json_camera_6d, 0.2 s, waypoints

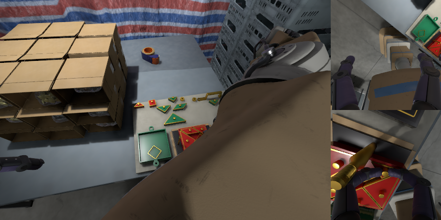R 223 175 670, 0 56 83, 45 74 -50, 8, tips 0 -14 130, 0 11 131. L -265 133 185, 0 56 83, 67 -62 42, 126, tips 0 75 146, 0 -74 147. Base. Head -48 56. Camera 708, 0 -56 -83
{"right": {"position": [0.223, 0.175, 0.670], "rotation": [0.891, -0.377, 0.254, 0.455, 0.739, -0.497], "gripper": 0.008, "thumb": [0.000, -0.014, 0.130], "index": [0.000, 0.011, 0.131]}, "left": {"position": [-0.265, 0.133, 0.185], "rotation": [-0.744, -0.554, 0.373, 0.668, -0.617, 0.416], "gripper": 0.126, "thumb": [0.000, 0.075, 0.146], "index": [0.000, -0.074, 0.147]}, "base": [0.000, 0.000, 0.000], "head": [-0.839, 0.977]}

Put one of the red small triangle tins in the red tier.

{"right": {"position": [0.223, 0.176, 0.670], "rotation": [0.893, -0.373, 0.252, 0.450, 0.744, -0.494], "gripper": 0.014, "thumb": [0.000, -0.018, 0.130], "index": [0.000, 0.015, 0.131]}, "left": {"position": [-0.265, 0.133, 0.185], "rotation": [-0.744, -0.554, 0.373, 0.668, -0.618, 0.415], "gripper": 0.126, "thumb": [0.000, 0.075, 0.146], "index": [0.000, -0.074, 0.147]}, "base": [0.000, 0.000, 0.000], "head": [-0.826, 0.974]}
